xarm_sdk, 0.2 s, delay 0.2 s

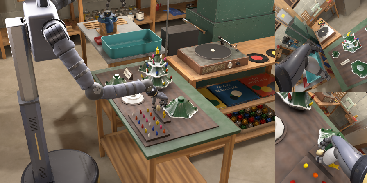R 601 -294 844, 0 -1 -100, 95 30 0, 34, tips 15 23 124, 24 71 125, 6 71 125, -10 40 66, -21 39 59. L 520 241 1308, 0 0 -100, -100 0 0, 96, tips 15 12 123, 21 -106 124, 4 -106 125, -13 -107 122, -28 -104 102. Base. Camera -143 -1928 2037, 30 80 -52, 94 -35 -1
right.set_servo_cartesian([600.6, -293.9, 844.5, 180.0, 0.5, 107.7])
right.set_gripper_position(299)
right.move_thumb(14.9, 22.5, 124.4)
right.move_index(23.6, 71.2, 125.4)
right.move_middle(6.0, 71.4, 125.4)
right.move_ring(-10.1, 40.2, 65.9)
right.move_little(-21.4, 39.3, 59.5)
left.set_servo_cartesian([520.3, 241.1, 1308.2, 180.0, 0.0, -90.0])
left.set_gripper_position(850)
left.move_thumb(15.1, 12.0, 123.1)
left.move_index(21.1, -105.7, 124.2)
left.move_middle(4.0, -106.2, 125.3)
left.move_ring(-12.5, -106.9, 121.5)
left.move_little(-28.1, -104.4, 102.2)
base.move(0.0, 0.0, 0.0)

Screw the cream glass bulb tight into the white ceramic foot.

right.set_servo_cartesian([600.5, -293.9, 844.7, 180.0, 0.5, 107.7])
right.set_gripper_position(204)
right.move_thumb(14.9, 27.5, 124.4)
right.move_index(23.6, 66.2, 125.4)
right.move_middle(6.0, 66.3, 125.4)
right.move_ring(-10.2, 40.4, 65.7)
right.move_little(-21.1, 39.2, 59.3)
